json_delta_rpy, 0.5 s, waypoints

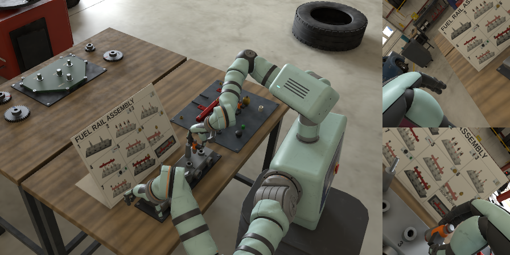R 417 11 151, 0 -1 -100, 100 -9 0, 28, tips 13 18 104, 20 59 105, 5 58 105. L 359 425 273, 0 0 -100, -100 0 0, 81, tips 13 10 103, 18 -89 104, 3 -89 105. Base. Camera -67 970 1170, 35 -67 -66, -87 -49 3

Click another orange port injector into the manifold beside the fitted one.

{"right": {"position": {"x": 14.0, "y": 96.3, "z": -12.6}, "rotation": {"roll": 0.5, "pitch": -0.1, "yaw": 0.2}, "grip": 0.16, "thumb": {"thumb_x": 1.2, "thumb_y": 16.3, "thumb_z": -4.1}, "index": {"index_x": -1.6, "index_y": -8.8, "index_z": -2.0}, "middle": {"middle_x": -0.1, "middle_y": -8.7, "middle_z": -2.9}}, "left": {"position": {"x": 0.0, "y": 0.0, "z": -0.1}, "rotation": {"roll": -0.1, "pitch": 0.0, "yaw": 0.0}}}
